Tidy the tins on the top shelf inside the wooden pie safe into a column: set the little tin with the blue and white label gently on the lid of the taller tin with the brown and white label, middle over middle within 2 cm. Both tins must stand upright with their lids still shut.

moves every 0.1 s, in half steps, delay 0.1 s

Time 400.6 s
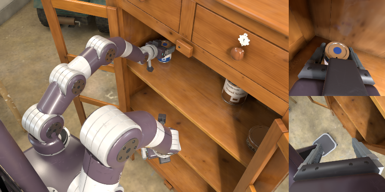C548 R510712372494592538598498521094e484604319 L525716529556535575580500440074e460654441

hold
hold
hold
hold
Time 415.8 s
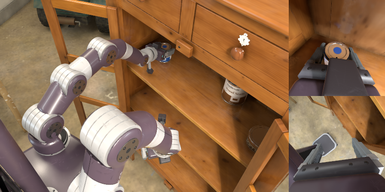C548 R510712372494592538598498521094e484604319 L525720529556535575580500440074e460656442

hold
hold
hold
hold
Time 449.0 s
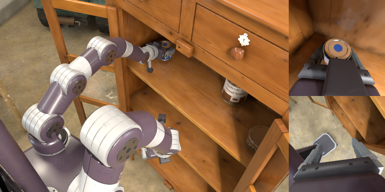C548 R510712372494592538598498521094e484604319 L525720529555541573580500440075e460655442

hold
hold
hold
hold
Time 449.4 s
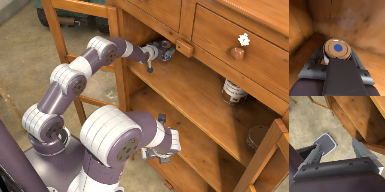C548 R510712372494592538598498521094e484604319 L525720529555541573580500440075e460655442

hold
hold
hold
hold
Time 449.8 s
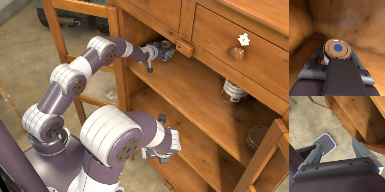C548 R510712372494592538598498521094e484604319 L525720529555541573580500440075e460655442

hold
hold
hold
hold
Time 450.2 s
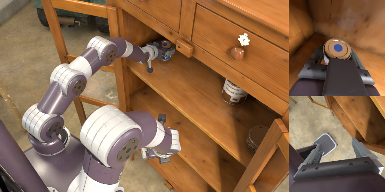C548 R510712372494592538598498521094e484604319 L525720529555541573580500440075e460655442

hold
hold
hold
hold
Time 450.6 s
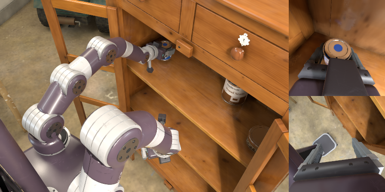C548 R510712372494592538598498521094e484604319 L525720529555541573580500440075e460655442

hold
hold
hold
hold
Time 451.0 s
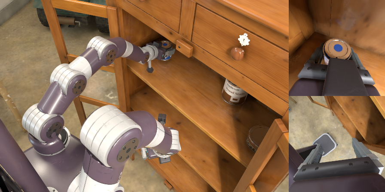C548 R510712372494592538598498521094e484604319 L525720529555541573580500440075e460655442

hold
hold
hold
hold
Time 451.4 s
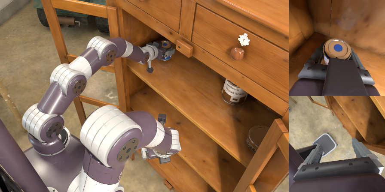C548 R510712372494592538598498521094e484604319 L525720529555541573580500440075e460655442

hold
hold
hold
hold
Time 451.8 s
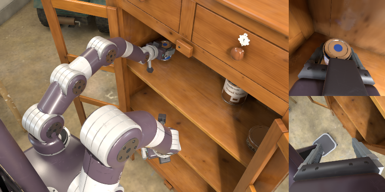C548 R510712372494592538598498521094e484604319 L525720529555541573580500440075e460655442

hold
hold
hold
hold
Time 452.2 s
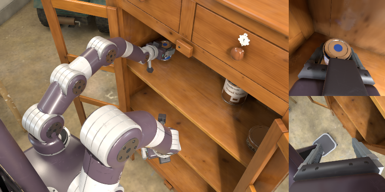C548 R510712372494592538598498521094e484604319 L525720529555541573580500440075e460655442

hold
hold
hold
hold
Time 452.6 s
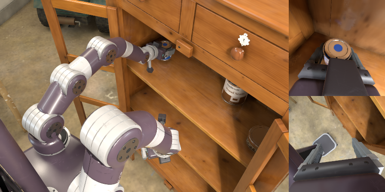C548 R510712372494592538598498521094e484604319 L525720529555541573580500440075e460655442

hold
hold
hold
hold
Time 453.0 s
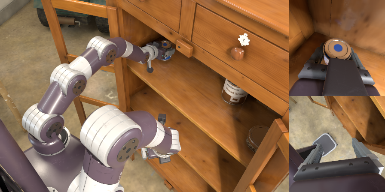C548 R510712372494592538598498521094e484604319 L525720529555541573580500440075e460655442

hold
hold
hold
hold
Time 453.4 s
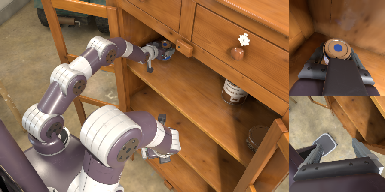C548 R510712372494592538598498521094e484604319 L525720529555541573580500440075e460655442

hold
hold
hold
hold
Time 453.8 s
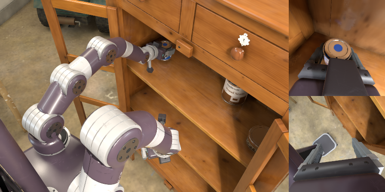C548 R510712372494592538598498521094e484604319 L525720529555541573580500440075e460655442

hold
hold
hold
hold
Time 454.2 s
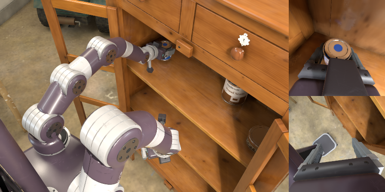C548 R510712372494592538598498521094e484604319 L525720529555541573580500440075e460655442

hold
hold
Re502500503 Le494516492
Re504500505 Le490526487
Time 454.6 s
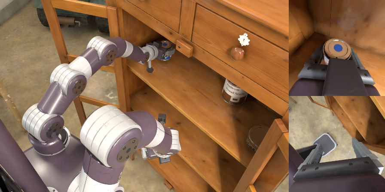C548 R510712372494592538598498521094e484604319 L525720529555541573580500440075e460656441

Re504500505 Le489528486
Re504498505 Le490530487
Re504498505 Le489534486
Re504500505 Le489538486
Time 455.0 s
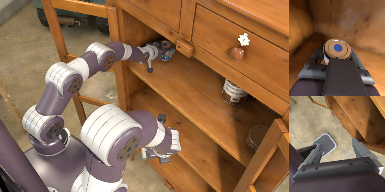C548 R510712372494592538598498521094e484604319 L525720529555541573580500440075e458660439

Re504500505 Le489542486
Re504500505 Le489544486
Re504500505 Le489546486
Le492540489
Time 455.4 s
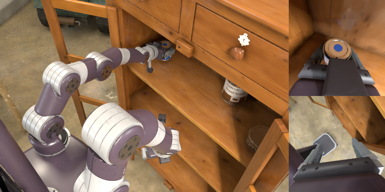C548 R510712372494592538598498521094e485603320 L525720529555541573580500440075e455669435

Le494530492
Le498520497
Le499514498
Le499512498
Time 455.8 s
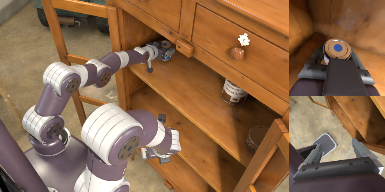C548 R510712372494592538598498521094e485603320 L525720529555541573580500440075e454674433

Re502500503 L510492490502502499500e502508496
L528480477502506499500e508502491
L550468463501510502500e517488490
L570460450501516502500e526480488
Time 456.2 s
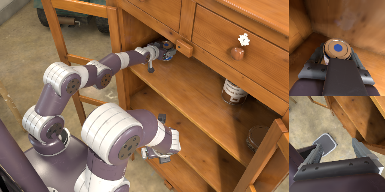C548 R510712372494592538598498521094e485603320 L529718526557540572578500438075e456674432

L582456439502518499500e529478486
L586456435500520497500e534478485
L587456432500520497500e535478486
L587456432502520499500
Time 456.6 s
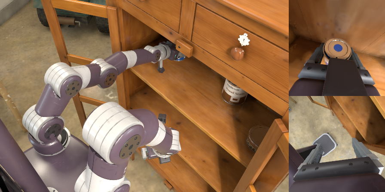C548 R510712372494592538598498521094e485603320 L544711516564540565571500430075e460670429

L584456432502518499500
L583456430502518499500
L579456428502518499500
L578454427502516499500
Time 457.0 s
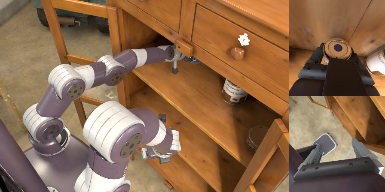C548 R510712372494592538598498521094e485602320 L563703502573539556561501421075e468664426

L574458425500516500500
L573456420499516498500
L568462421500514497500
L564470419502514499500
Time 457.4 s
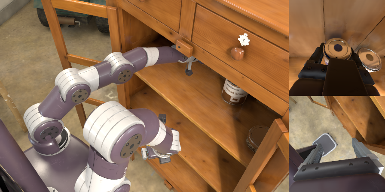C548 R510712372494592538598498521094e485602320 L579694486579539547551500414075e477657422

Re491512492 L560482423502512499500e519496486
L553488428502510499500
L545496436500508500500
L538494444500508497500
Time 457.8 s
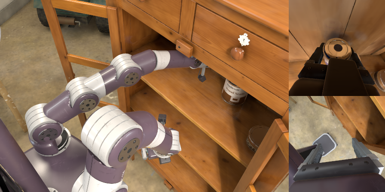C548 R510712372494592538598498521094e484604319 L594690469583538540543501410075e485657415

L530498453500508497500
L524496462
L514496475500504500500
L503496488
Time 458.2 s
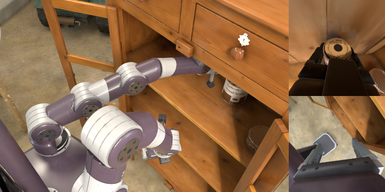C548 R510712372494592538598498521094e484604319 L600690460585538536539501408075e487662412

hold
hold
hold
hold
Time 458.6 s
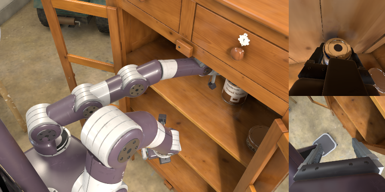C548 R510712372494592538598498521094e484604319 L601690459586538535538501407075e488663412

L494496499
hold
L494496499
hold
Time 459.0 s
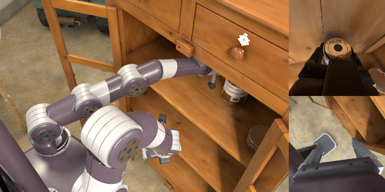C548 R510712372494592538598498521094e484604319 L601690459586538535538501407075e487662412

hold
hold
hold
hold
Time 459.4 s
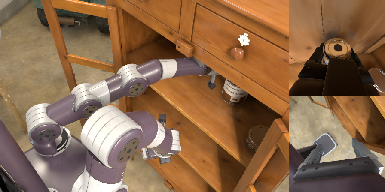C548 R510712372494592538598498521094e484604319 L601690459586538535538501407075e487662412

hold
hold
hold
hold
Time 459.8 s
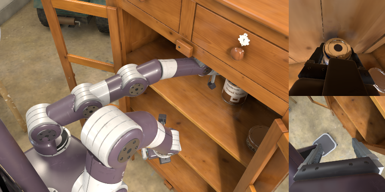C548 R510712372494592538598498521094e484604319 L601690459586538535538501407075e487662412

hold
hold
hold
hold
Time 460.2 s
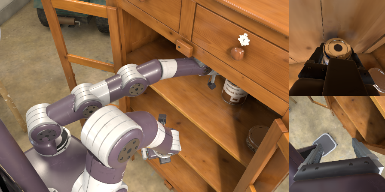C548 R510712372494592538598498521094e484604319 L601690459586538535538501407075e487662412

hold
hold
hold
hold
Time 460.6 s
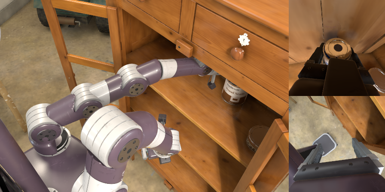C548 R510712372494592538598498521094e484604319 L601690459586538535538501407075e487662412

hold
hold
hold
hold
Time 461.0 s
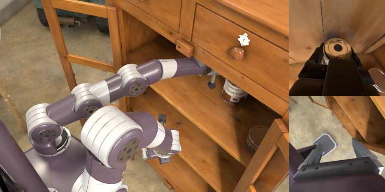C548 R510712372494592538598498521094e484604319 L601690459586538535538501407075e487662412

hold
hold
hold
hold
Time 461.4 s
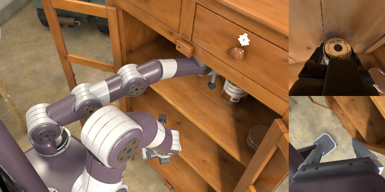C548 R510712372494592538598498521094e484604319 L601690459586538535538501407075e487662412

hold
hold
hold
hold
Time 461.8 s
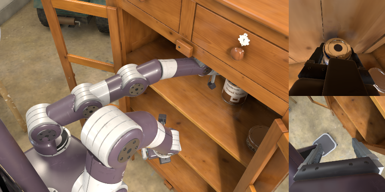C548 R510712372494592538598498521094e484604319 L601690459586538535538501407075e487662412

hold
hold
hold
hold
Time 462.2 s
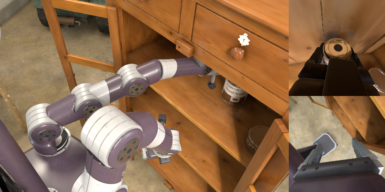C548 R510712372494592538598498521094e484604319 L601690459586538535538501407075e487662412

hold
hold
hold
hold
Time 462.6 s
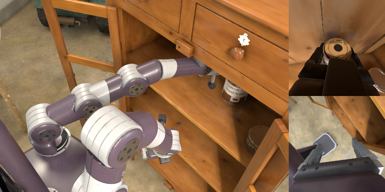C548 R510712372494592538598498521094e484604319 L601690459586538535538501407075e487662412

hold
hold
hold
hold
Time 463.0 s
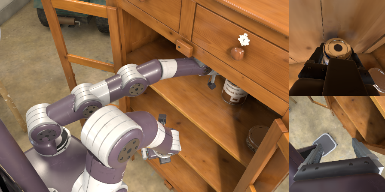C548 R510712372494592538598498521094e484604319 L601690459586538535538501407075e487662412

hold
hold
hold
hold
